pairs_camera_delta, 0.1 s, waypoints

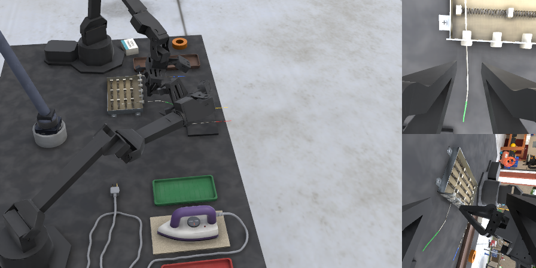R -129 -100 1663, -72 -9 68, -32 -84 -44, 66. L -170 -142 1800, -21 77 61, -13 -64 76, 22. Camera 1122, 2 -76 -64

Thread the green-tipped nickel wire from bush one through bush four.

R: position x=+1 y=+0 z=+0 rotation rx=-0.1 ry=+0.1 rz=+0.1 | L: position x=-2 y=+4 z=-1 grip=-1
